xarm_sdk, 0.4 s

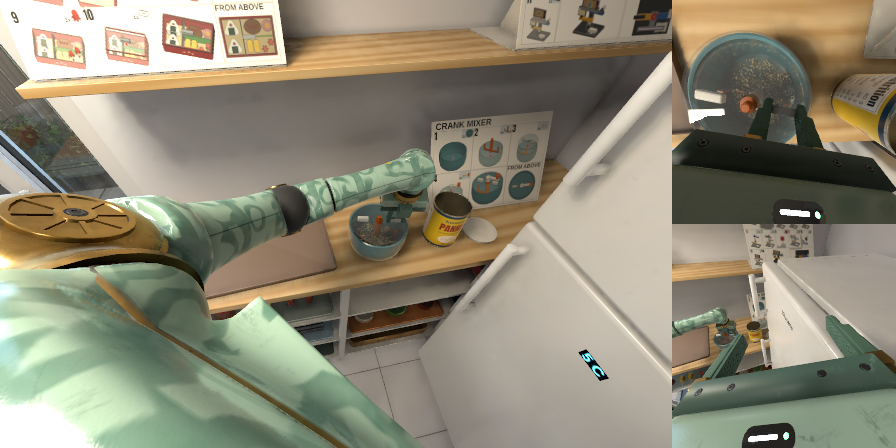R 357 -307 611, 83 47 -29, 54 -80 25, 110. L 575 237 111, 19 14 -97, 62 -79 0, 31. Base. Head 40 49. Camera 87 49 646, 51 42 -75, 64 -77 0
right.set_servo_cartesian([357.1, -307.1, 610.9, 138.8, -67.3, 72.8])
right.set_gripper_position(850)
left.set_servo_cartesian([574.8, 236.6, 111.0, 179.8, -13.5, 38.1])
left.set_gripper_position(241)
base.move(0.0, 0.0, 0.0)
head.move(40.0, 48.8)

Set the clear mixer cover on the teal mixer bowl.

right.set_servo_cartesian([358.7, -306.4, 610.7, 138.9, -67.3, 72.8])
left.set_servo_cartesian([572.8, 235.9, 100.4, 179.7, -19.0, 37.7])
left.set_gripper_position(163)
base.move(0.1, -0.1, 0.0)
